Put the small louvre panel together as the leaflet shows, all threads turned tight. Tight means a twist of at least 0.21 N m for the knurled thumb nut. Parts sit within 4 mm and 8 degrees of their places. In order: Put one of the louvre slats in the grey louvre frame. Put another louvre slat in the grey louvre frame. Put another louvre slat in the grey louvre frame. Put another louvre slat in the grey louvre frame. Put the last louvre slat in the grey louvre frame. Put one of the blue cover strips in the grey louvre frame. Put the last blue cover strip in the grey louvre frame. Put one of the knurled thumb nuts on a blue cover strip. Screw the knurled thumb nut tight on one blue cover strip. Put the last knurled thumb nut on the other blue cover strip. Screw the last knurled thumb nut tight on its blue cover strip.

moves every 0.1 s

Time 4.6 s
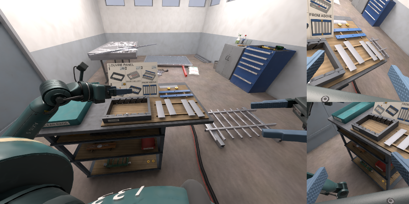C538 R571555299419542541546503589110e617588227 L465562347565535568576476440110e384587269

hold
B502500497
B509500489
B518500477
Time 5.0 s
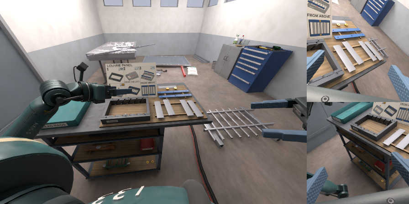C538 R571554299419542541546502589110e617588227 L465561347565535568576476440110e384587268

B527499465
B535499455
B542498445
B549498437
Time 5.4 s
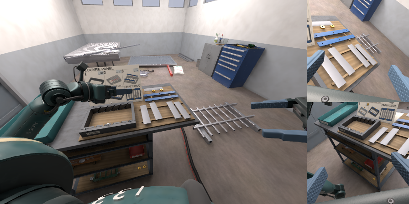C538 R571555299419542541546502589110e616588227 L465562347565535568576476440110e382587265

B554497429
B558496424
B561496420
B562496419
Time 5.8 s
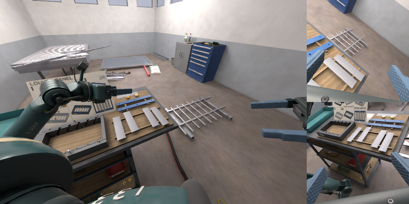C538 R571555299419542541546503589110e616588227 L465562347565535568576476440110e381586263

B563496418
B562495419
B560496422
B556496427
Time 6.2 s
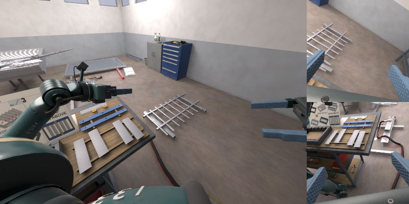C538 R571555299419542541546503589110e616588227 L465562347565535568576476440110e382586264

B550497434
B544498441
B537499450
B530499461
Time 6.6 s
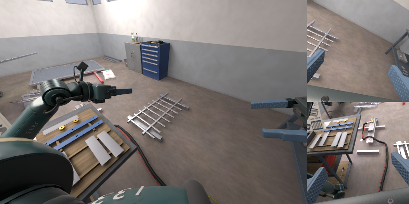C538 R571555299419542541546503589110e616588227 L465562347565535568576476440110e382586266

B522499472
B512500484
hold
hold
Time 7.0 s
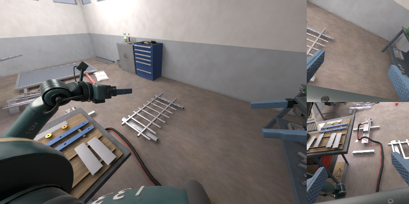C538 R571555299419542541546503589110e617588227 L465562347565535568576476440110e384586270

hold
hold
hold
hold
hold
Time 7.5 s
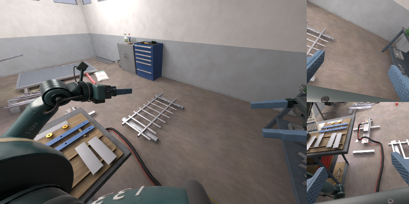C538 R571555299419542541546503589110e617588227 L465562347565535568576476440110e384587269

R514504492497507498500 L480509503497493498460
R529508484495513496500 L460518506494485496460
R536510479494516495500 L450522506493482495460
R536510479494516495500 L450521506493482495467
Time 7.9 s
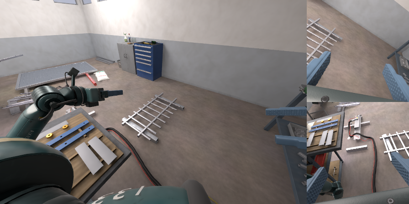C538 R580557294428548550559505581110e619587216 L452567349555537575583469454086e387593260

R536510480493516494500e500499468 L449523508493481495500
R536510480493516494500 L449523507493481495500
R536510479493516494500 L449523506493481494500
R536511479494516495500 L450523506493482495500
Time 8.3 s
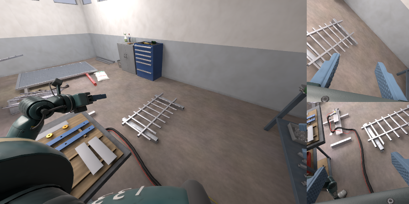C538 R595562285445558560576507564110e619587204 L431576352537541584589459481062e392600250

R536510479494516495500 L450522506493482495500
R536511479493516495500e496499478 L450522506492482495500e503503491
R537510479493517494500e497495475 L450522505492481495500e502502494
R534509480494515495500e497494475 L451522505493481495500e503503497
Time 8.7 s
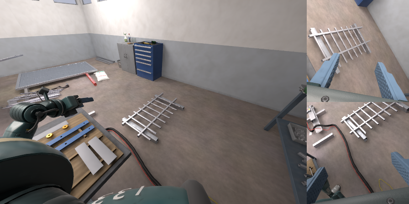C538 R610566276464567565590505544110e617587194 L410585354518548586587452509062e394601245

R522506487496510497500e498495484 L453522504493482495500
L454521504493482495500
L456520504493481495500
L458519504493481495500
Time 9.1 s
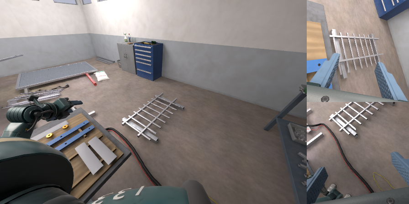C538 R616567273472570566593504536110e616586190 L391594356499556583577447536062e395603246

L460518503493482495500
L463517502493482495500
L466516502493482495500
L469515501493482495500
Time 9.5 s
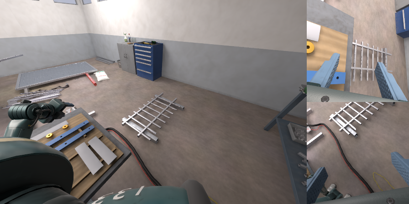C538 R616567273472570566593504536110e616586190 L375601357483564575560447559062e395602251

L470514500493482495500
L472512500493482495500
L475512500493481495500
L477511500493482495500
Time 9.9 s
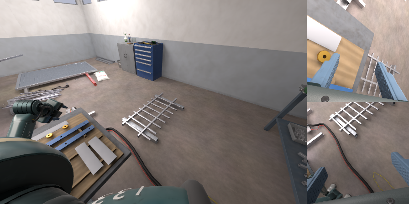C538 R616567273472570566593504536110e616586190 L364606357472572564542449575062e393601258

L479510500493482495500e487485514
L481508499493482495500e479476510
L483508498492482495500e478472509
L485507498493482495500e480471511
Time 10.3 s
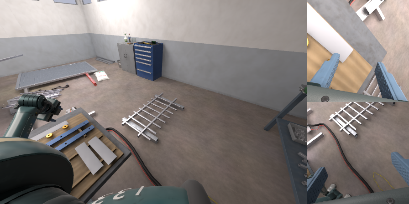C538 R616567273472570566593504536110e616586190 L355610357462581545513456589062e387593263

L488506498493482495500e481470512
L490505498493482495500e482468513
L492504497493482495500e487471516
L493504497493482495500e494478519
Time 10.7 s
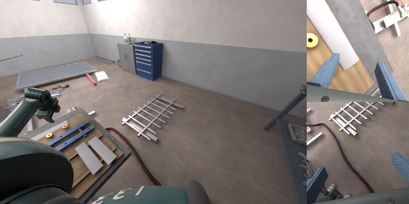C538 R616567273472570566593504536110e616586190 L350613356459587526486466593062e380580269

L495504498493482494500e498482521
L496503498493482494500e497478521
L496502497493482495500
L496502497493482495500
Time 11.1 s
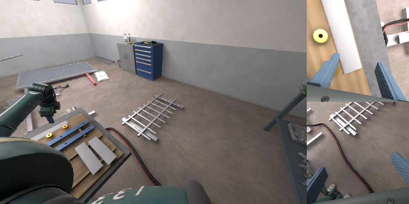C538 R616567273472570566593504536110e616586190 L348614355461592506460477589062e379572278

L497503498493482494500
L498503498493482494500e511492526
L498503498493483495500
R500500499 L497502498494483495500e513490527
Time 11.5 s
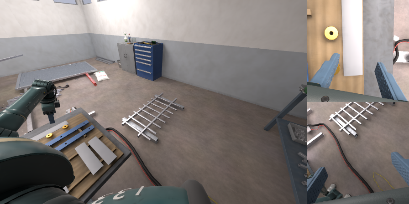C538 R616567273472570566593504536110e616586190 L346616354470594488436490576062e384569289

L499503499493482495500e517485530
L498501499494483495500
L499500500496490497500
hold
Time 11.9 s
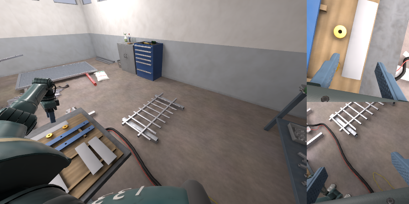C538 R616567273472570566593504536110e616586190 L345616353481595474421500561062e390564300

hold
L500499500
hold
L500500500
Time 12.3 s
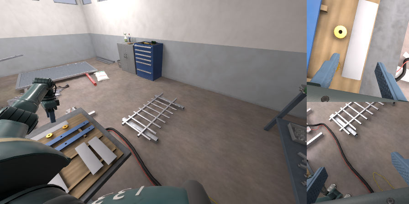C538 R616567273472570566593504536110e616586190 L345616353480595474421500561062e391564301

hold
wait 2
L500500499
hold
hold
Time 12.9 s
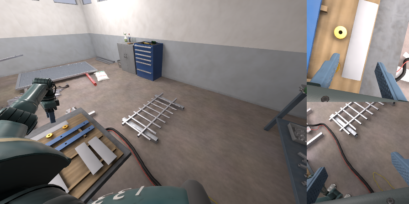C538 R616567273472570566593504536110e616586190 L345616353480595474421500561062e390564300

hold
L490510489
L481519477
L476523470
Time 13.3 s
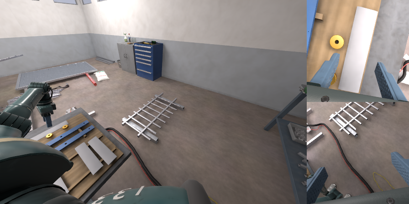C538 R616567273472570566593504536110e616586190 L341621347480594474421500561062e388565296

L477522471
L480521475
L484521480
L490518487
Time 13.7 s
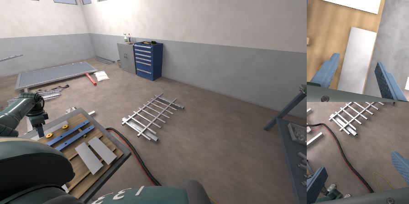C538 R616567273472570566593504536110e616586190 L333630337480595474421500561062e383567288

L494514493
L498509497
L500505499500501500460
L500503500500500500460
